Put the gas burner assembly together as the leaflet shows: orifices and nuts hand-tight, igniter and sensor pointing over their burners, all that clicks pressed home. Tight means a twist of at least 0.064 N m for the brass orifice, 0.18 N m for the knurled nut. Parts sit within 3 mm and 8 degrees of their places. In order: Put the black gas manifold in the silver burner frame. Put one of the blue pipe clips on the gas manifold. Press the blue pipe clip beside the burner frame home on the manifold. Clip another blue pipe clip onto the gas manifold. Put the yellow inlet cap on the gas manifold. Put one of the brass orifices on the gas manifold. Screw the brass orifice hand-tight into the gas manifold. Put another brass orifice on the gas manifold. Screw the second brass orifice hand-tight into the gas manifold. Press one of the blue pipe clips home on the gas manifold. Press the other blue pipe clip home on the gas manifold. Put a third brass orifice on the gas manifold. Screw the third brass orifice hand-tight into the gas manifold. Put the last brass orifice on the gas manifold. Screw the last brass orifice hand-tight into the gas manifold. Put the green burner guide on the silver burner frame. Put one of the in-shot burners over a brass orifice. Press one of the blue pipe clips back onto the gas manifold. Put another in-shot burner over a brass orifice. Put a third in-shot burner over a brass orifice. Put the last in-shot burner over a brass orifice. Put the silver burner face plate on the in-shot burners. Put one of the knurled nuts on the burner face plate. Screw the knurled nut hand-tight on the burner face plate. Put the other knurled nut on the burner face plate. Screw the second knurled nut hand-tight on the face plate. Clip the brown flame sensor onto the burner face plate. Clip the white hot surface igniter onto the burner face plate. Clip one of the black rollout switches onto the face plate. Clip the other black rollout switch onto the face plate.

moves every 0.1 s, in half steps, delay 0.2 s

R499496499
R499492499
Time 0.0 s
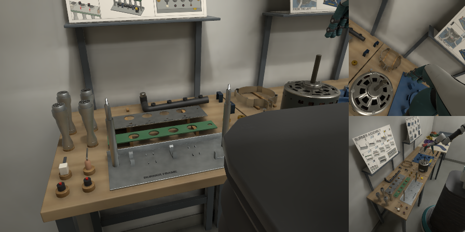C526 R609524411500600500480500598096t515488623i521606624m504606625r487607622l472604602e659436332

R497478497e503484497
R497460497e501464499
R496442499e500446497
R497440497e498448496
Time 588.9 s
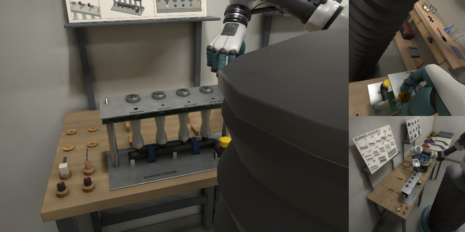C526 R533548397500600500449500414022t517527626i524564626m507564626r490540566l478539559e598517367

R500496497499616501500t503520493i498490496m499492496
R497496497500616503500t504519494i498489496m499491497r500500497l501500498
R496496496501614501500t505518494r500500497l501500498
R496496496501606501500m500491497l500500498
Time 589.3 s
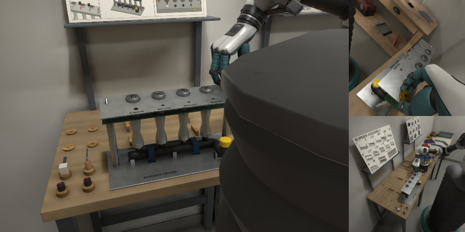C526 R534548397501600500407501464017t514531624i524563626m506564625r490540563l479540557e620510364

R494496497501600501500t505518494r500501497l500500498
R496496499501596501500
R496496499501594499500r500501497l500501498
R496496499501592499500
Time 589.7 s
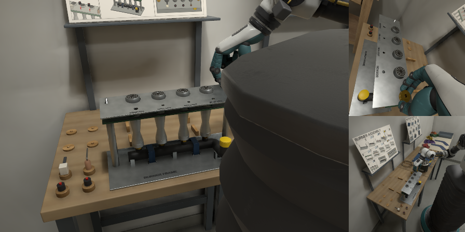C526 R533548396500600499406500534017t514531624i524562625m506564625r490540560l479540554e623517349

R497496497500574497500t502510497i499495498m500496498r500500499
Rt499500500i500501500m500501500r500500501l500499501
R499496499500492497500t500498500i500502500m500502500
R499496501501450499500t501496500i500504500m500503500r500500501
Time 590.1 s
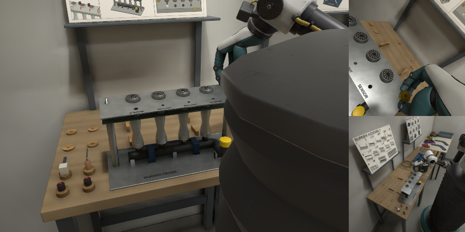C526 R533548396499600500440499580018t515530624i524562625m506564625r490541557l478541552e599533326

R500498500501422499500t501496500i500504500m500503500
R501498499500410500500m500502500
R498498496499406499500i500502500r500500501l501500501
R497498497497406500500r500500502l501499502
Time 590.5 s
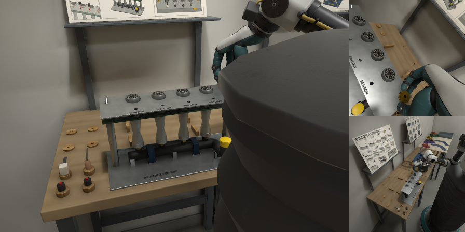C526 R533548397500600501424500565026t515526625i525567625m506567625r490541559l478539553e610529335

R494498497499400501500i499501500l501499503
R496498502499392501500i499500500r500500502l500500502
R496498502499388501500r500500502l500500502
R496496502499384501500r500500502l500500502
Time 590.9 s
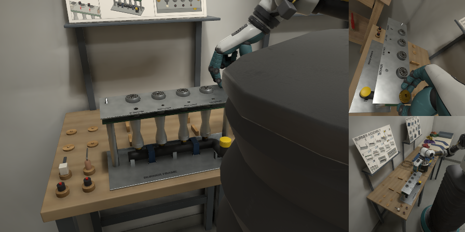C526 R534548396501600500400501506028t515525625i524568625m506568625r490541560l479539555e626510357

R496496499499382501500r500500502
R496496499499382501500t500506500i500495500m500495500r500499504l500500502
R496496496499418499500
R496496496499466499500t500506500i500495500m500495500
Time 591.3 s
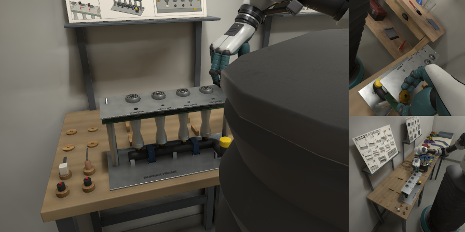C526 R534548397500600501423500436028t515525625i524568625m506568625r490541563l479539558e611513366

R500498497500534497500t500503499i500499500m500499500
R501498499500584500500t500511497i499496499m500497499r500501498l501501499
R503498497500612500500t501517494i499493497m500494497r500500497l501501497
R501498496500616500500t503518494i499491497m500492496r500500497
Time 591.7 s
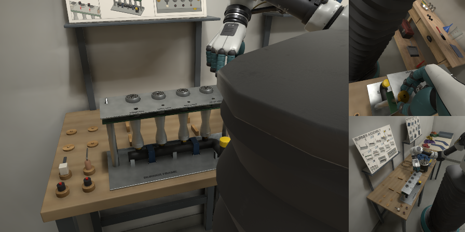C526 R533548397500600500448500415021t515528625i524564626m506563625r490540566l478539559e600517366

R498498496500616500500i499490497r500500497l501500498
R497496494501614501500t505515495i498490497r500500497l500500498
R496496493501608501500r500500497l500500498
R496496493501602501500t506516495r500500497l500500498
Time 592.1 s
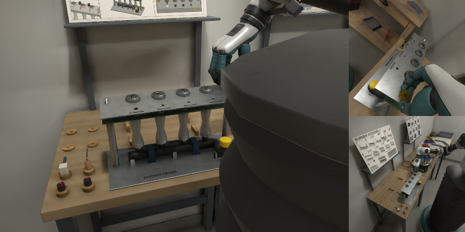C526 R534548397501600500402501479017t513531624i524564625m506564625r490540563l479540556e623509363

R496496496501596501500r500500497l500501498
R496496496501594501500
R496496496501592499500
R496496496501578499500t503510497i499494498m500496498l500500499
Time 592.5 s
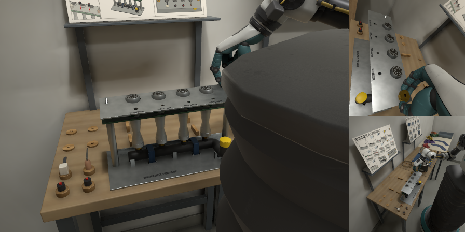C526 R534548397500600500411500546018t513530624i524564625m506563624r490540559l479540553e619521344

R496496496500546497500t500502500i500499500m500499500l500499500
R497496497501504499500t500498500i500502500m500502500r500500501l500500501
R497498500501458499500t501497500i500504500m500503500
R499498499500426500500i500503500
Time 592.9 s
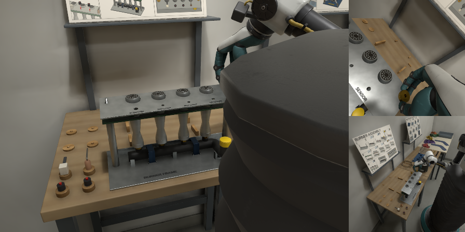C526 R533548396500600500444500583019t513530624i524564625m506564625r491540558l478540552e597534324

R500498497499410499500
R500498497499408499500
R497498497499406499500t501499500r500500502l501499502
R496498499497400500500i500501500m500501500l501498503
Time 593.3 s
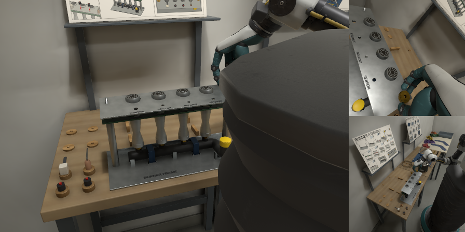C526 R533548396500600501416500555025t513527624i524567625m506567625r491540559l478540553e615525340

R494498500499392501500r500500502
R496498502499388501500r500500502l500500502
R497496500499384501500r500500502
R497496500499382501500r500500502l500500501
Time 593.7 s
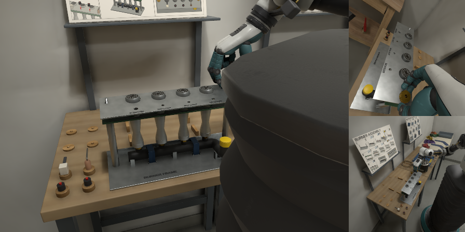C526 R534548396501600500400501492027t514526624i524568625m506568625r491540561l479539556e625509360

R496496499499380501500t501501500i500498500m500498500r499500504l500500503
R494496497497410500500t501504500i500495500m500496500
R496496496499456499500
R500498497500522497500t500499500i500495500m500496500
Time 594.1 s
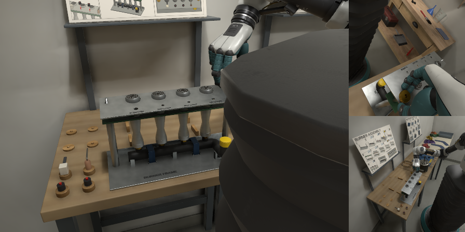C526 R534548397500600501427501431027t514526624i524568625m506568625r491540564l479539557e605515366

R501498499501576499500t499500500i500499500m500501500
R503498497500610500500t500508498i499497499m500498499r500500498l500500498
R500496497500618503500t501515497i498494498m499495498r500500497l501500497
R497496497500616503500t502517495i498491497m499491497
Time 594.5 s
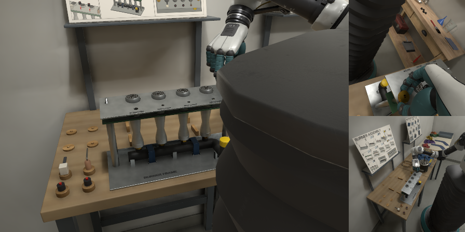C526 R533548397501600500433501426022t515527624i524563626m506564625r490540566l479539560e605516366

R496498499501612501500r500500497l501501497
R496498499501608501500t502515495i499490497m500489496r500500497
R496496499501602501500r500500497l501500498
R496496499501598501500r500500497l500500498
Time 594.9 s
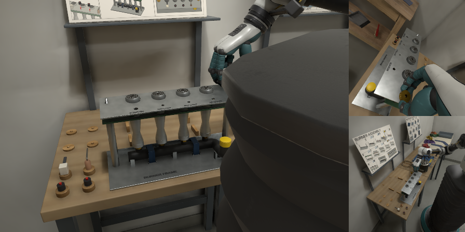C526 R534548396501600500400501494018t515531623i523563625m506564625r490540563l479539557e625509360

R497496500501594499500
R497496500501592499500m500491496r500501497l500500498
R499498499501584499500t502511497i499494498m500494498r500500499
R499498499500552497500t500503499i500498499m500498499r500500501l501500500
